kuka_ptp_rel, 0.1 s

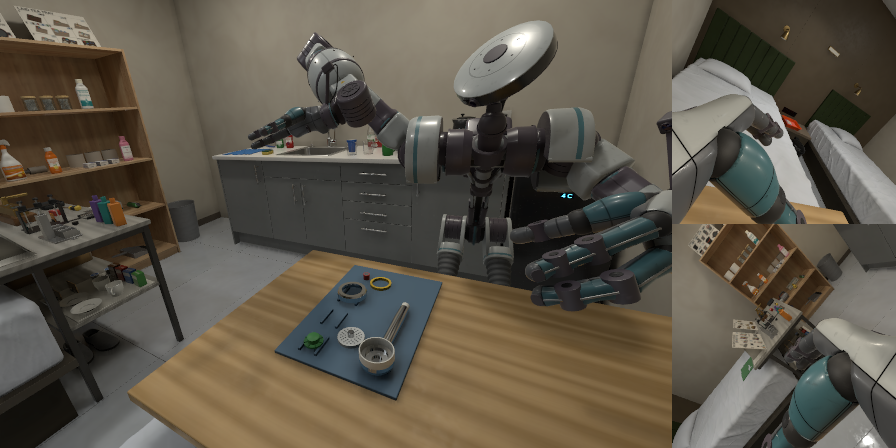R joints 46 133 1 142 67 -106 -147, 499 -547 427, 75 -62 -24, -66 -72 -19, 119, tips 21 -14 152, 30 130 154, 6 130 155. L joints 88 35 -31 109 67 -53 71, 807 14 313, 4 -93 -37, -99 1 -12, 119, tips 21 13 152, 30 -130 154, 6 -130 154. Torso joints 287. Camera 1176 -69 485, -86 -37 -36, -37 93 -7

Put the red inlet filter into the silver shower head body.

L: SET_middle({middle_x 0.0, middle_y 1.0, middle_z 0.0})
